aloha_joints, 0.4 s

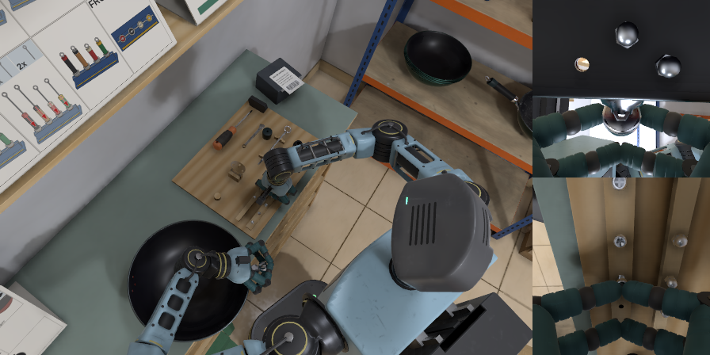R joints 65 21 -84 95 62 -96 54, 438 -56 19, 4 -13 -99, 95 31 0, 0, tips 19 -7 109, 19 8 109, -19 6 108, -19 -6 108. L joints 70 77 -100 126 -41 59 -8, 248 114 112, -43 -79 -44, 89 -46 -2, 20, tips 19 18 107, 19 -18 108, -19 -5 107, -19 5 106. Torso joints 727. Base. Camera 105 348 1090, 32 -34 -88, -60 -80 9
[1.218, 1.343, -1.749, 2.198, -0.722, 1.029, -0.143, 0.18, 0.019, 0.018, 0.107, 0.019, -0.018, 0.108, -0.019, -0.005, 0.107, -0.019, 0.005, 0.106, 1.129, 0.374, -1.458, 1.665, 1.074, -1.668, 0.948, 0.00, 0.019, -0.007, 0.109, 0.019, 0.008, 0.109, -0.019, 0.006, 0.108, -0.019, -0.006, 0.108, 0.727, 0.000, 0.000, 0.000]

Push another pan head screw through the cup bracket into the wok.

[1.219, 1.343, -1.749, 2.198, -0.723, 1.029, -0.141, 0.05, 0.019, 0.007, 0.100, 0.019, 0.000, 0.094, -0.019, 0.009, 0.094, -0.019, -0.009, 0.094, 1.149, 0.380, -1.437, 1.689, 1.096, -1.701, 0.954, 0.00, 0.019, -0.004, 0.107, 0.019, 0.004, 0.106, -0.019, 0.003, 0.106, -0.019, -0.003, 0.106, 0.727, 0.000, 0.000, 0.000]
